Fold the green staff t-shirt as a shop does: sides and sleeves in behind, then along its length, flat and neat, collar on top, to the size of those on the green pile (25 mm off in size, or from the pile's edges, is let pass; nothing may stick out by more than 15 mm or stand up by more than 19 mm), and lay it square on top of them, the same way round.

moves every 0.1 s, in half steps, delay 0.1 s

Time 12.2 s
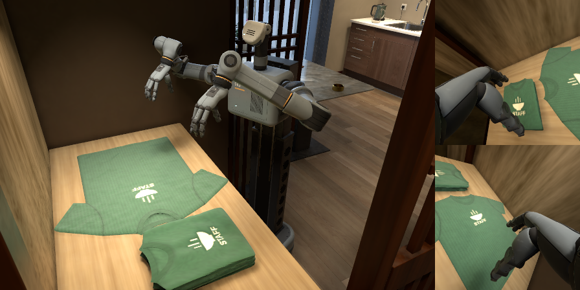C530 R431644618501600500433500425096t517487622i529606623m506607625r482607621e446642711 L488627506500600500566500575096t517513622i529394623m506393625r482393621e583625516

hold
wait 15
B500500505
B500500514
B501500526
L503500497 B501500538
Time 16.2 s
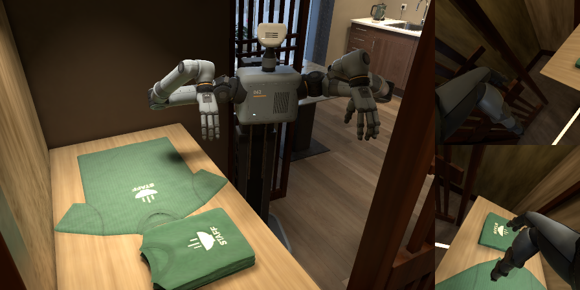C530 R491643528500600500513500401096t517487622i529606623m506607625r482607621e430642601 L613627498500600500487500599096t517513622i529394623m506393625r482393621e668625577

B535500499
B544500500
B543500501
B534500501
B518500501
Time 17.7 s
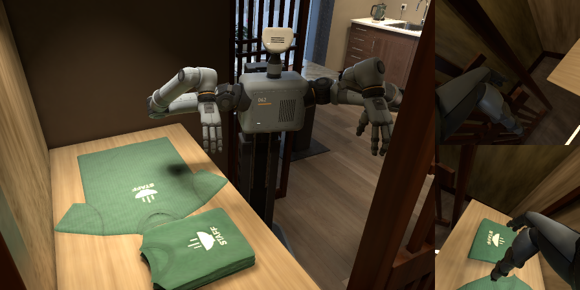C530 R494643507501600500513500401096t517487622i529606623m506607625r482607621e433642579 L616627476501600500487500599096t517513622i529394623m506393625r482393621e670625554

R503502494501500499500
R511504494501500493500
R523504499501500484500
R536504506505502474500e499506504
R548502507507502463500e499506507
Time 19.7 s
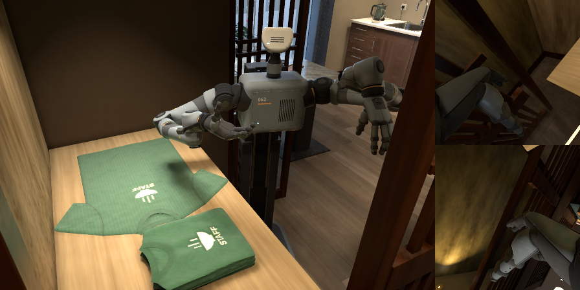C530 R500614474515429431584546472096t517487622i529606623m506607625r482607621e439669588 L616628476501600500487500599096t517513622i529394623m506393625r482393621e670625555

R390590424598518361500
R413602443594516360500
R444612463588514366500e531548488
R474618481584512376500
R497618494580514389500
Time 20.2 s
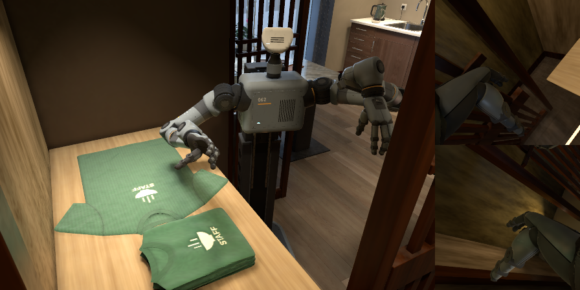C530 R479642459468517407585461463096t517487622i529606623m506607625r482607621e445678587 L616628476501600500487500599096t517513622i529394623m506393625r482393621e670625555

R506608508578516409500
R502596518572518433500
R492582526564520453500e502500489
R484570532558522467500e500496489
R477558536555522477500
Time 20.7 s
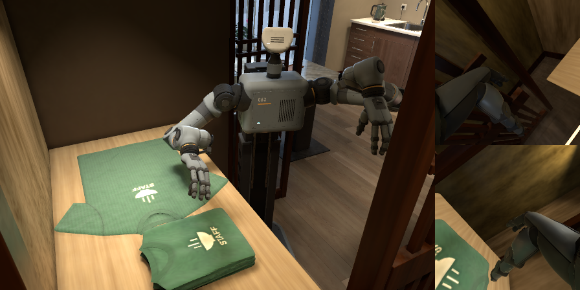C530 R479673465493587452538458417096t517487622i529606623m506607625r482607621e449683583 L616628476501600500487500599096t517513622i529394623m506393625r482393621e670625555

R476548538549522483500
R478538537541520489500
R481528535537516493500
R484522532531514493500
R488516527524512495500
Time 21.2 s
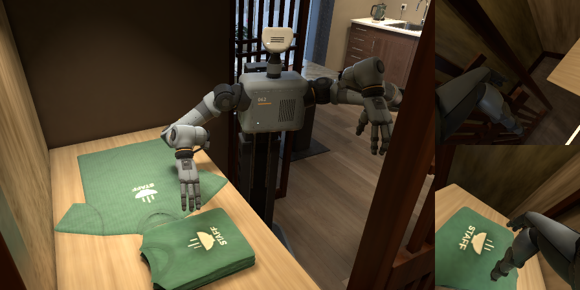C530 R474683476498599487520487403096t517487622i529606623m506607625r482607621e446680582 L616628476501600500487500599096t517513622i529394623m506393625r482393621e670625555

R491512521520510497500
R495506514513506498500
R497502509507502498500
hold
hold
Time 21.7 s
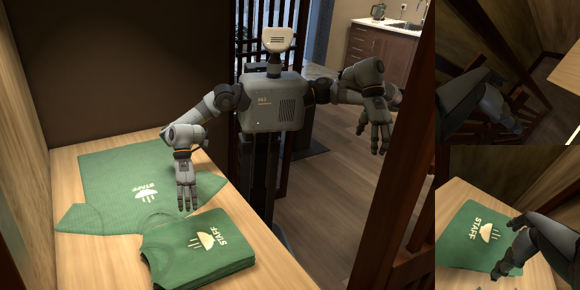C530 R472686481500600500513500401096t517487622i529606623m506607625r482607621e445678581 L616628476501600500487500599096t517513622i529394623m506393625r482393621e670625555

hold
B500500498
B500500492
B500500483
B500500473
R497502500500502500500 L496500499 B500500465
R496502502 B500500459
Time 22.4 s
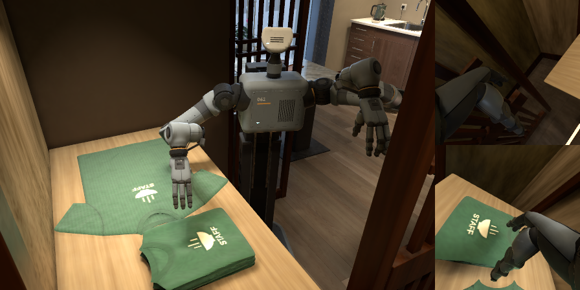C530 R465686486500600500508500400096t517487622i529606623m506607625r482607621e443678589 L608628473500600500492500600096t517513622i529394623m506393625r482393621e665625547

B500500452
R499498501 L499500501 B500500446
B500500439
R499500501 B500500434
L497498500 B500500429
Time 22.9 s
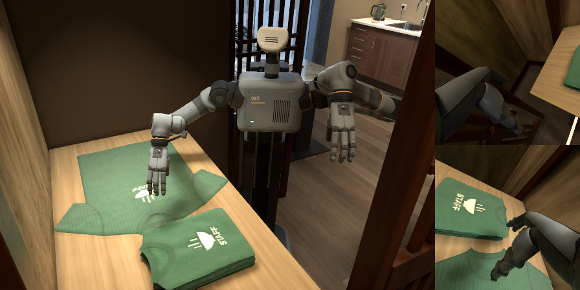C530 R440686507500600500487500401096t517487622i529606623m506607625r482607621e440678614 L578628466500600500512500599096t517513622i529394623m506393625r482393621e648625525

B500500426
R499500501 B500500421
L500500503 B500500418
B500500417
B500500417
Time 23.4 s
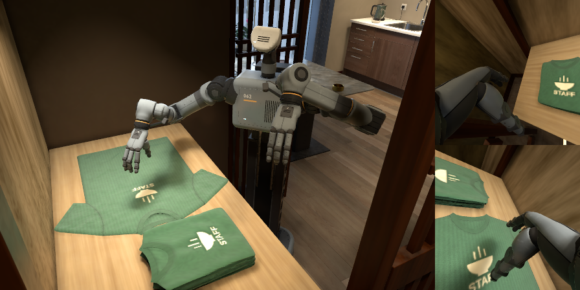C530 R414686545500600500459500409096t517487622i529606623m506607625r482607621e445678649 L533628466500600500540500591096t517513622i529394623m506393625r482393621e617625503

B500500417
B500500418
B500500420
B500500422
B500500426
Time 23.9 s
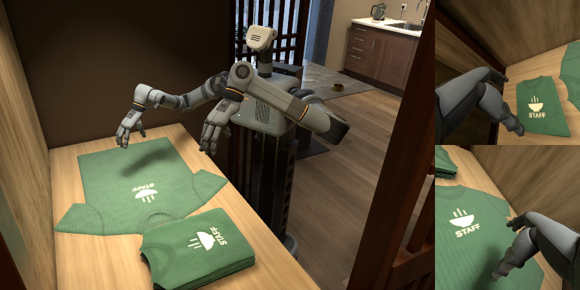C530 R399686593500600500433500426096t517487622i529606623m506607625r482607621e460678682 L489628481500600500566500575096t517513622i529394623m506393625r482393621e580625490

B500500431
B500500435
R501498499 B500500440
B500500447
L501500499 B500500455
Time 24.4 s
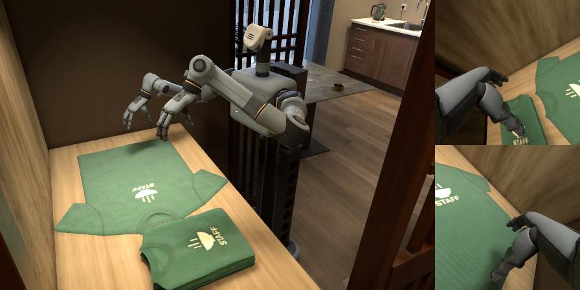C530 R398686633500600500417500445096t517487622i529606623m506607625r482607621e478678703 L457628502500600500583500556096t517513622i529394623m506393625r482393621e550625488

L503500497 B500500462
B500500469
R501500496 B500500477
B500500485
R500498497 L503500497
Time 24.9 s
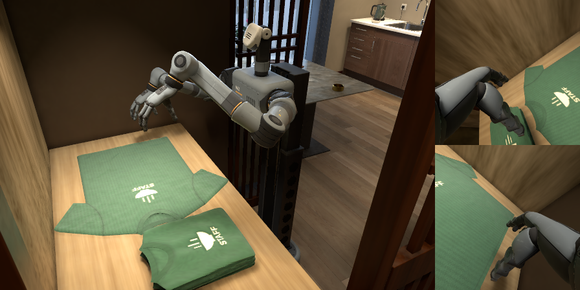C530 R401686652500600500411500455096t517487622i529606623m506607625r482607621e488678711 L445628515500600499589500545096t517513622i529394623m506393625r482393621e536625490

hold
hold
hold
hold
hold
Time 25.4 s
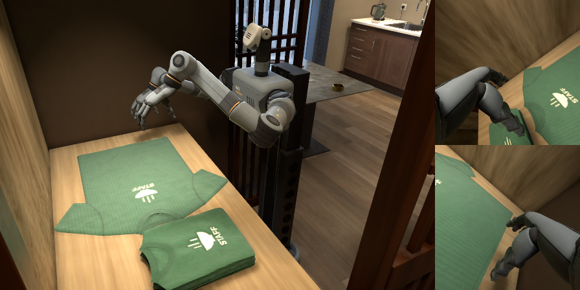C530 R402686652500600500410500456096t517487622i529606623m506607625r482607621e488678711 L444628515500600500589500545096t517513622i529394623m506393625r482393621e536625490

R501506501t500501500i500499500m500499500r500499500 L504518501t500499500i500501500m500501500r500501500
R501512501t500504501i500498501r500497500 L510536501t500496501i500502501r500503500
R501516501t500501500m500498500r500498500 L513548501t500499500m500502500r500502500
R500520503t500503501i500498501m500499500r500499500 L514554502t500497501i500502501m500501500r500501500
R502522504m500499500r500499500 L517560502m500501500r500501500
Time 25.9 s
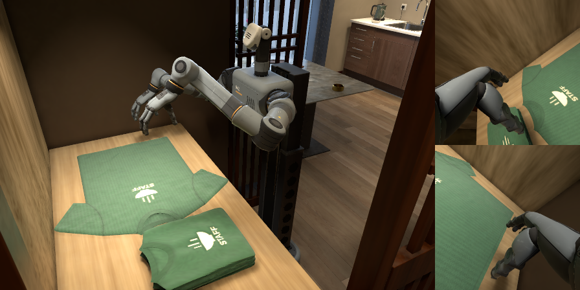C530 R402688653500600500410500456096t517490623i529604624m506606625r482604621e489678711 L446634516500600499589500545096t517510623i529396624m506394625r482395621e539628488

R500524506t500504501i500496501m500497500r500497500 L519566504t500497501i500504501m500503500r500503500
R499524504m500495500r500496500 L520572505t500496501i500501500m500501500r500504500
R502526504t500507501m500499500r500495500 L520574502t500490502i500503501m500502501r500505500
R502526504t500502500m500498500r500498500 L520578502500502500500t500497500i500503500m500505500
R500528503500502500500t500503500i500497500m500495500r500495500 L521580504t500497500i500504500r500505500e538524495
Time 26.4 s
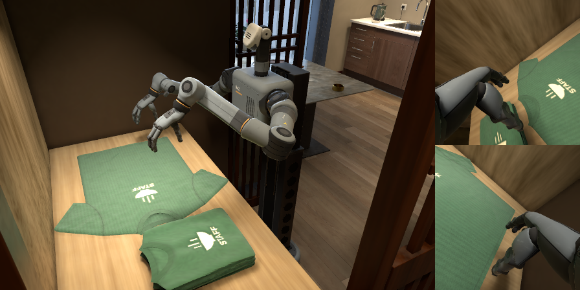C530 R402695654500600500410500456088t517496624i528600625m506602625r483599621e493681711 L451655517500600499589500545088t517502625i528399625m506397625r483401621e550637485

R500528506 L523582505e537518496
R500530506t500504500i500497499m500495500r500495500 L521584504t500497499i500503499m500505500r500505500
R500530506i500497499m500495500 L521584504i500504499m500505500
R500528506t499504500i500496500m500495500r500496500 L523586505t499497500i500504500m500505500r500504500
R502528504t499501500i500498500m500499500 L521584504i500501500m500501500
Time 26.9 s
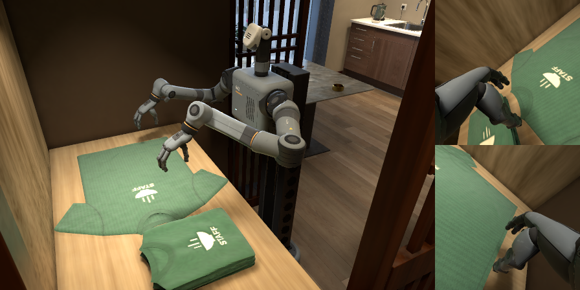C530 R402703655500600500410500456079t517500624i528595625m506595624r483594621e496683711 L457675518500600499590500544078t517499624i528406625m506405625r483407621e558642485

R502528504t500507500i500495500m500498500r500495500 L521582504t500492501i500504501m500502500r500504500
R500526506t500501500i500498500m500498500r500498500 L521578504t500499500i500503500m500502500r500502500
R500526506t500503500i500495500m500495500r500496500 L521576504t500498500i500505500m500505500r500504500
R502526504t500502500i500496500m500495500 L519572504500502500500t500499499m500505500
R502524504t500504500i500497500m500499500r500496500 L519568504i500504500m500505500r500504500
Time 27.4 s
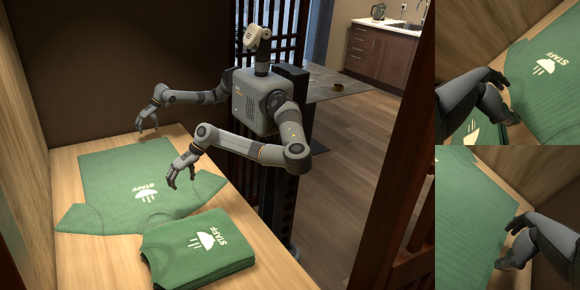C530 R402711657500600500410500456068t517505624i527589625m506590624r484588621e499685710 L463700519500600499590500544068t517495624i527412625m506410625r484412621e566652486

R500522503t501516499i499492500m500496500 L517564502t500497500m500504500e514518505
R500520503t500502500i500496500m500495500r500497500 L514558502t500494500i500504500r500503500
R500518503500502500500t500503500i500496500m500497500 L514550502t501485500i499508500m500504500
R500514503t499495500i500501500m500498500r500499500 L511540502t500499500i500501500m500501500
L507524501m500501500
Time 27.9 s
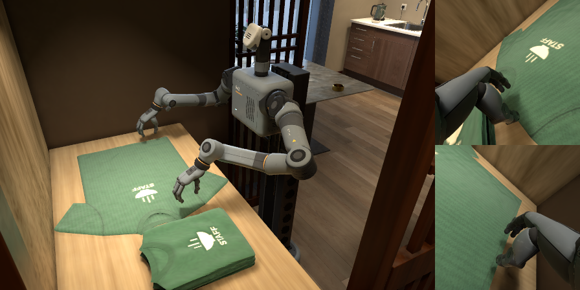C530 R402717657500600500410500457055t517512624i527582625m506584625r484584621e501686710 L467715520500600500590500543050t517484624i527419625m506416625r484416621e570657488

R500502500
Li500499500
hold
R500502500 L500500500
R501508499 L500508500
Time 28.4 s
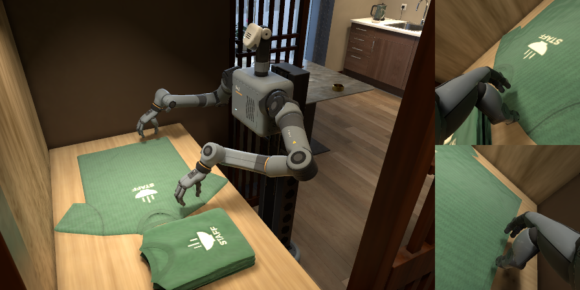C530 R402717658500600500410500457057t517510624i527583625m506584625r484584621e501686710 L468717520500600500590500543057t517490624i527417625m506416625r484416621e570658488

R503516497 L500516500
R503522497 L500524500
R501526496 L500526500
R501528496 L500528500
R501528496 L500528503
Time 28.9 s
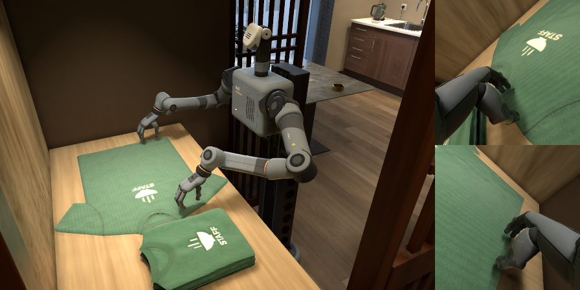C530 R403723657500600500410500457057t517510624i527583625m506584625r484584621e502687709 L468723520500600500590500543057t517490624i527417625m506416625r484416621e570660489

R503524497 L500524503
R503520497 L500520500
R501512499 L500512500
hold
hold
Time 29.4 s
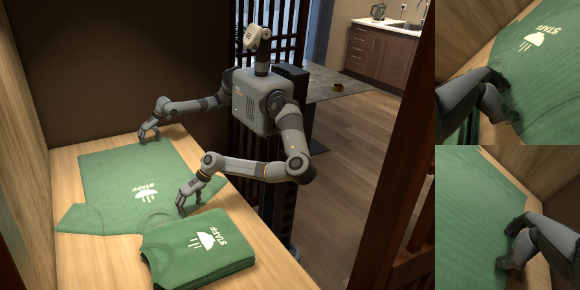C530 R403728656500600500410500457057t517510624i527583625m506584625r484584621e503689708 L468728520500600500590500543057t517490624i527417625m506416625r484416621e570664490

hold
R500502500 L500504500
R500506500 L500506500
L501506499
hold
hold
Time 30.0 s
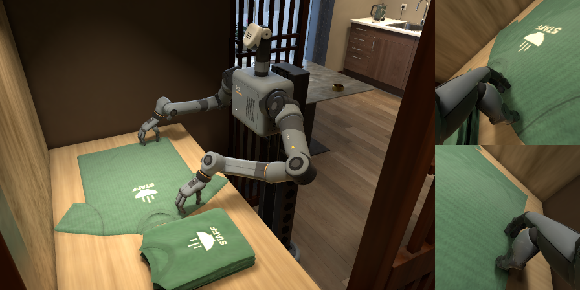C530 R403728656500600500410500457057t517510624i527583625m506584625r484584621e504689708 L467728520499600499590501543057t517490624i527417625m506416624r484416621e570664490

R499504499 L500504500501500499500m500501500
R499506499
hold
Lt500499500
Rt500501500
hold
Lm500500501
Rt500503500i500498500m500498500r500498500 Lt500497500i500502500m500502501r500502500
Rt501506500i500497500r501494500 L499504499t500494500i500503500m500502500r501506500
R497504497t501513499i499493500m500496500 Lt501486499i499507499m500504499
